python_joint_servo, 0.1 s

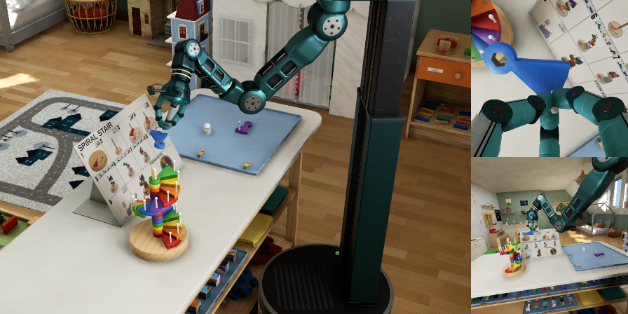R joints -8 38 101 41 -109 114, 586 140 317, 33 3 -94, 3 -100 -3, 0, tips 0 -3 151, 9 5 152, -6 3 152. Torso joints 704. Base. Camera 441 1986 1327, -3 -85 -52, -100 4 1
arm.servo_j([-0.142, 0.666, 1.765, 0.724, -1.895, 1.998])
arm.gripper.move(0.000)
arm.move_thumb(0.000, -0.003, 0.151)
arm.move_index(0.009, 0.005, 0.152)
arm.move_middle(-0.006, 0.003, 0.152)
torso.move(0.704)
base.move(0.000, 0.000, 0.000)

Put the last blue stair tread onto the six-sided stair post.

arm.servo_j([-0.262, 0.830, 1.549, 0.595, -1.828, 2.350])
arm.move_thumb(0.001, 0.005, 0.147)
arm.move_index(-0.009, -0.004, 0.140)
arm.move_middle(0.011, -0.002, 0.142)
